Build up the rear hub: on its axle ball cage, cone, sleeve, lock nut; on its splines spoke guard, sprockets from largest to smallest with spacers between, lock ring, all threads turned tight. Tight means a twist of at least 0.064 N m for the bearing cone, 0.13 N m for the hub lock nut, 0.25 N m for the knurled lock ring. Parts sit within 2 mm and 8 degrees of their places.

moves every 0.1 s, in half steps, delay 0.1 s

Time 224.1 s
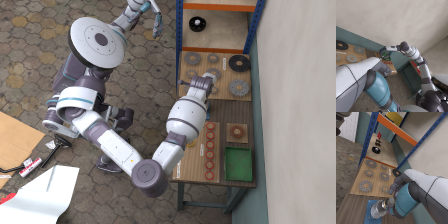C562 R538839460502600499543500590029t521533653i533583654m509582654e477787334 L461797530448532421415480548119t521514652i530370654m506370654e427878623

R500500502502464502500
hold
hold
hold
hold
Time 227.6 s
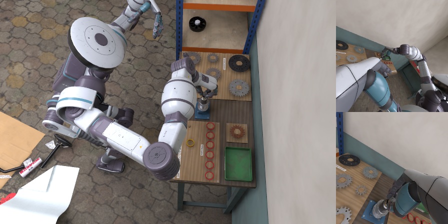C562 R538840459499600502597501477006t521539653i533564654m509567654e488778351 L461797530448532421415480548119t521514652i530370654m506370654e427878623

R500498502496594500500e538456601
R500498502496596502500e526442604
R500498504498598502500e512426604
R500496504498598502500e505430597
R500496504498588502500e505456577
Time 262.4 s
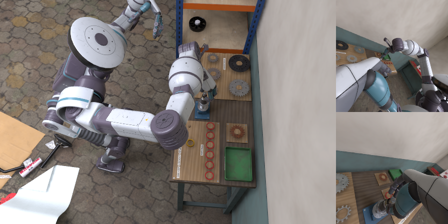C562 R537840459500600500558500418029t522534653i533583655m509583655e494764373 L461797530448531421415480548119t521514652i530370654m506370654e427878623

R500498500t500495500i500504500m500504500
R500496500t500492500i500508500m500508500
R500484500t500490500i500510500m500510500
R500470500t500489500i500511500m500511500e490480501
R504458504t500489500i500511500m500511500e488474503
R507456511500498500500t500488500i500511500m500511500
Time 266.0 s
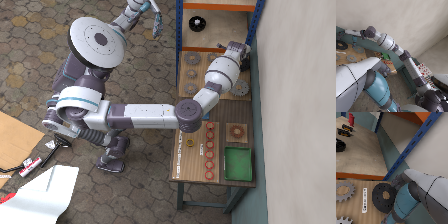C562 R591866528500600500562500579104t521495654i533620655m509620655e515806410 L461797530448532421415480548119t521514652i530370654m506370654e427878623

R513508514
R504502504500498498500
hold
hold
R500500500
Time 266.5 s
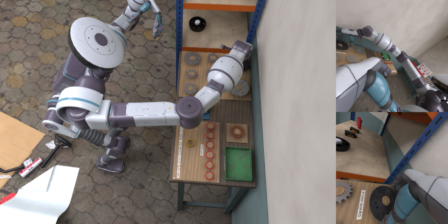C562 R594868532501600501556499583104t521495654i533620655m509620655e515811416 L461797530448531421415480548119t521514652i530370654m506370654e427878623

hold
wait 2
Re498486498
Re499460506
Re495438507
Re493432511
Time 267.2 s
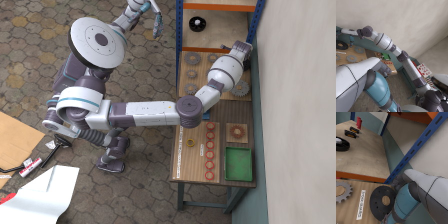C562 R594869532501600501556499583104t521495654i533620655m509620655e515807416 L461797530448531421415480548119t521514652i530370654m506370654e428878623

Re492438515
Re491440521
Re489440523 Le500498500
R500500500e487442527
Re487450527
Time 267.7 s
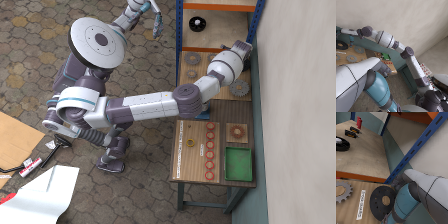C562 R594869532501600501556499583104t521495654i533620655m509620655e513790420 L461797530448531421415480548119t521514652i530370654m506370654e428878623

Re485452528
Re486456533
Re484458530
R500498500
Re495488509
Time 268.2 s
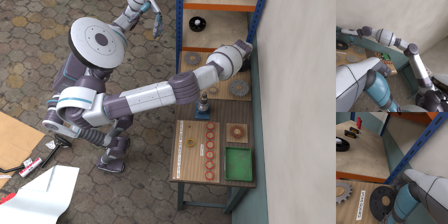C562 R594868532501600501556499583104t521495654i533620655m509620655e509778428 L461797530448531421415480548119t521514652i530370654m506370654e428878623

hold
hold
hold
R503510510e505518505
R504520521e509534507
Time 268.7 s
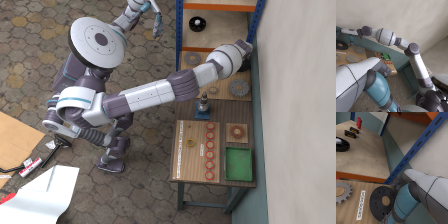C562 R594868532501600501556499583104t521495654i533620655m509620655e509776429 L461797530448531421415480548119t521514652i530370654m506370654e427878623

R504532519e513544506
R505534513e510540499
R502530504e507530495
R500518502e504518496
Re503512492
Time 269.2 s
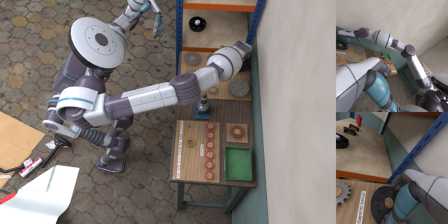C562 R595875536500600501556499583104t521495654i533620655m509620655e511786430 L461797530448531421415480548119t521514652i530370654m506370654e428878623

Rt500501500i500499500m500499500
R500506498t500505501i500497501m500497500
hold
R500504500
Ri500497500
hold
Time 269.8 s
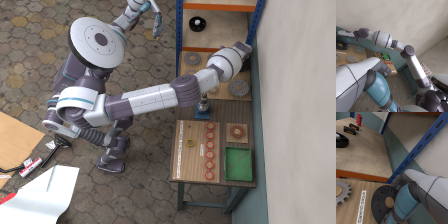C562 R595876536501600501556499583102t521497654i534619655m509620655e512788429 L461797530448531421415480548119t521514652i530370654m506370654e427878623

R500504500
R500502500
hold
Rt501504500m500498500e502506496
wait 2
Rt500503500i500498500
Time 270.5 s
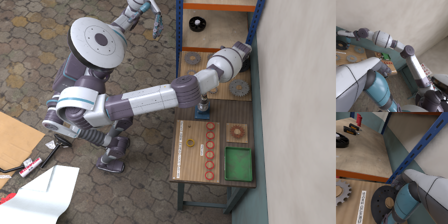C562 R595876536501600501556499583100t521498654i534618655m509619655e512788429 L461797530448531421415480548119t521514652i530370654m506370654e428878623

Rt500502500
Rt500504501m500498500
Rt500505501i500498500
Rt500506501i500497500m500497500
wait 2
Ri500498501m500498500
Rt501505501i500498501m500498500
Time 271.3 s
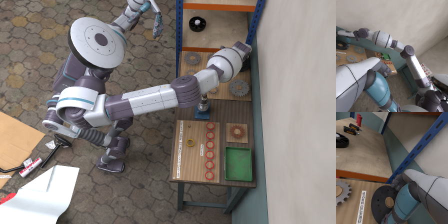C562 R595876536501600501556499583095t521500654i534615655m509616655e512788429 L461797530448531421415480548119t521514652i530370654m506370654e427878623

Rt501506501m500497500
Rt501507501i500498500
Rt501508501i500497500m500496500
Rt501509501
Rt501510501i500497500m500495500
Rt501511501
R500504500t500512501m500494500
Rt500513501i499497501m500493500
R500502500t501514501e503510490
Rt501515501m500492500e503514488
R500500500t501516501i500496500
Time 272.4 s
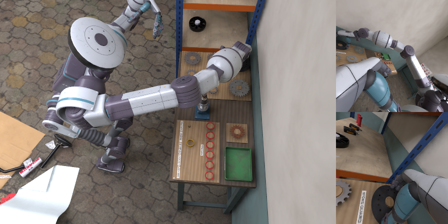C562 R595875536501600501556499583093t521501654i533612656m509617655e512789428 L461797530448531421415480548119t521514652i530370654m506370654e427878623

R500498500e503510492 Le502500500
R500496502t500517500i500494500m500490499e501512488
R500494500t500518500m500489499e501508490
R500488498t501519500i499493500e501506490
R500472498t501520501e501502488
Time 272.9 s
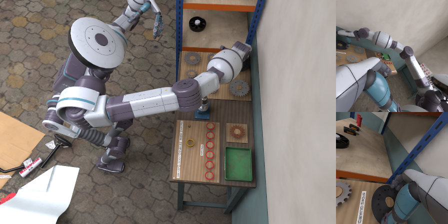C562 R595875536501600501556499583093t521502654i534613655m509618655e513791426 L461797530448531421415480548119t521514652i530370654m506370654e428878623

R498458496t501522501i499492501m500488500e502502482
R489456487e500494468
R479456473500502500500t501524500i499491500m500487499e500490450 Le500498498
R465456454500504500500e499486423
R453458438500506502500t501525500i499489500m500485499e489472408
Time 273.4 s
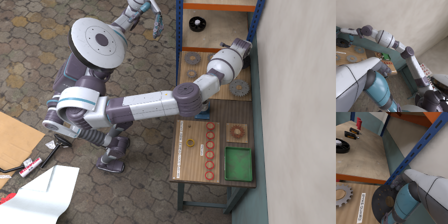C562 R593865533501600501557499582093t522502654i533613655m508618655e513790419 L461797530448531421415480548119t521514652i530370654m506370654e428878623

R446456427500508502500e481450407
R441454423500508502500t501527500i499488501m500484499e473438408
R439452422500508502500t501528500e463432407
R437454420500508502500t501529500i499487501m500483499e458436411
R439452420500508504500t501530500e455440416
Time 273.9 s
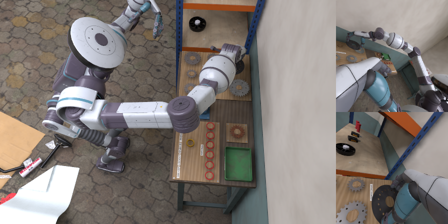C562 R579853514502600501562498578093t522502654i533613655m508618655e507777394 L461797530448531421415480548119t521514652i530370654m506370654e428878623

R439454418500508504500e453446420
R439452420498508504500e451458418
R439454420498508504500e454486408
R439454420500508504500e459512403
R441456419500508504500e457518404
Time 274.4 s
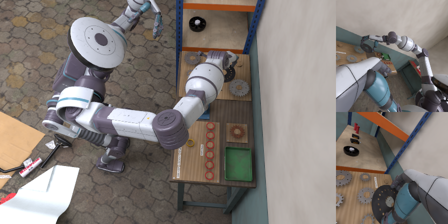C562 R562840493501600501568499573093t522502655i533613655m508618655e494765371 L461797530448531421415480548119t521514652i530370654m506370654e428878623

R439460416498508504500e454522408
R437464416498508502500e450524410
R437476418498508502500e447520417
R443486423498508504500e455534424
R453498438e465538439
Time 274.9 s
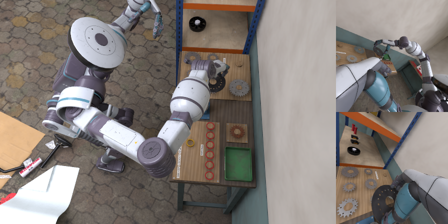C562 R546830471501600501574499568093t522502655i533613655m508618655e481770346 L461797530448531421415480548119t521514652i530370654m506370654e428878623

R465510454500502504500e471524458
R479528473
R488540484
R495542493
R500534498
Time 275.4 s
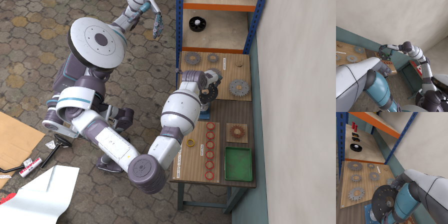C562 R537834460500600500575500566093t522502655i533613655m508618655e474778335 L461797530448531421415480548119t521514652i530370654m506370654e428878623

R500520500
hold
hold
hold
hold
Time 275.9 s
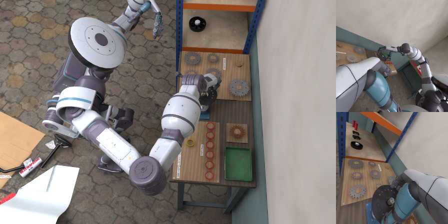C562 R537839460500600500575500566093t522502655i533613655m508618655e475780335 L461797530448531421415480548119t521514652i530370654m506370654e428878623

R500514498
R500530498e500504498
R500536498e502508498
R500532498
R500526498
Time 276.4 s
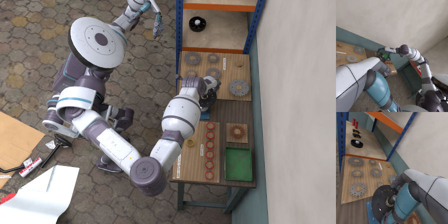C562 R537845459499600500575500566093t522502655i533613655m508618655e475781334 L461797530448531421415480548119t521514652i530370654m506370654e428878623

R500518498
hold
hold
hold
R500512500
R500524500
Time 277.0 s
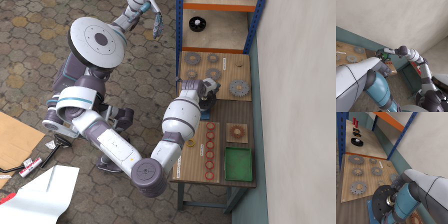C562 R537848459500600500575500566093t522502655i533613655m508618655e476784334 L461797530448531421415480548119t521514652i530370654m506370654e428878623

R500532500
R500530500
R500524500
R500516500e502500502
Re500494502
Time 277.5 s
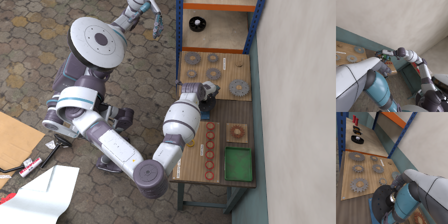C562 R537855459499600500575500566093t522502655i533613655m508618655e477788334 L461797530448531421415480548119t521514652i530370654m506370654e428878623

hold
R500506500
hold
Rt501530499
Rt500519501i500494502m501490500
Rt500500501i500502501m501501500
Rt500487498i500513499m501510500
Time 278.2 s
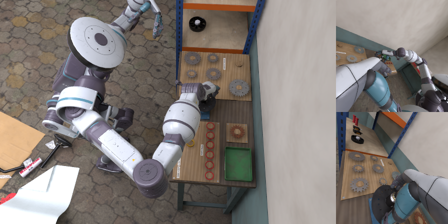C562 R537855459500600500575500566093t522502655i533613656m508618655e477787334 L461797530448531421415480548119t521514652i530370654m506370654e428878623

Rt500484497m501511499
Rt500482496i500512498m500511499
Rt500488496i500507498m500503499
Rt500496499i500504499
Rt500502501i500501500
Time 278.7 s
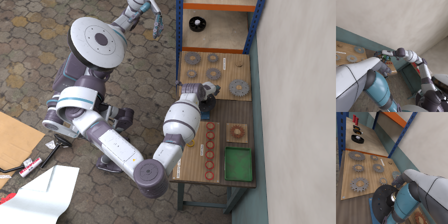C562 R537856459500600500575500566119t521485651i533628654m509630654e477787334 L461797530448531421415480548119t521514652i530370654m506370654e428878623

hold
Rt500504501
hold
hold
hold
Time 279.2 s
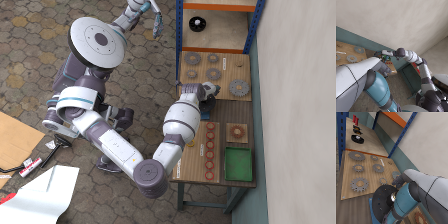C562 R537856459500600500575500566119t521487652i533629654m509629654e477787334 L461797530448531421415480548119t521514652i530370654m506370654e428878623

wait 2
R500498500
R500496500
R500494500
R500484500
R500474500
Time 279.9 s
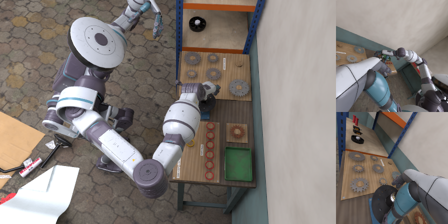C562 R537855459500600500575500566119t521488652i533629654m509629654e477787334 L461797530448531421415480548119t521514652i530370654m506370654e428878623

R500458500
R500444500
R500436500e488466501
R500436500
R500446500
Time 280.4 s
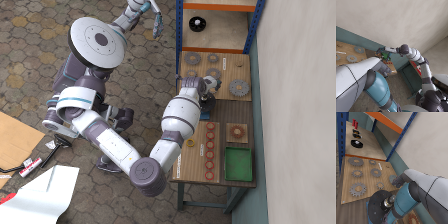C562 R537840459500600500575500566119t521488652i533629654m509629654e474780334 L461797530448531421415480548119t521514652i530370654m506370654e428878623

R500460500
R500478500
hold
hold
hold
R504486502t500505501i500495500m500495500
